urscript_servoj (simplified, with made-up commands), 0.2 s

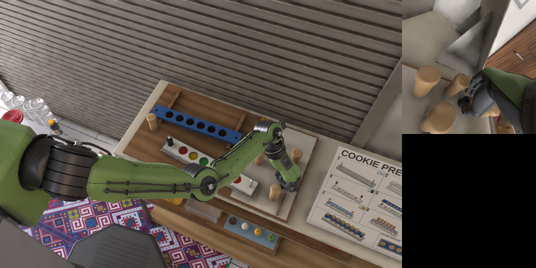R joints 27 42 48 -90 90, 399 -629 47, -9 5 -99, -46 -89 0, 30, tips 14 25 124, 23 69 126, 6 69 125, -10 40 66. Torso joints 802. Base. Camera -167 -565 1210, 49 19 -85, 30 -95 -4
servoj([0.4731, 0.7329, 0.8293, -1.5703, 1.5795])
rq_move(177)
set_thumb([0.014, 0.025, 0.124])
set_index([0.023, 0.069, 0.126])
set_middle([0.006, 0.069, 0.125])
set_ring([-0.010, 0.040, 0.066])
set_torso([0.802])
set_base([0.000, 0.000, 0.0000])

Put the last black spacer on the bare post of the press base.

servoj([0.4561, 0.7266, 0.8291, -1.5309, 1.5573])
set_thumb([0.015, 0.025, 0.124])
set_ring([-0.010, 0.040, 0.065])
set_base([0.000, 0.000, -0.0001])
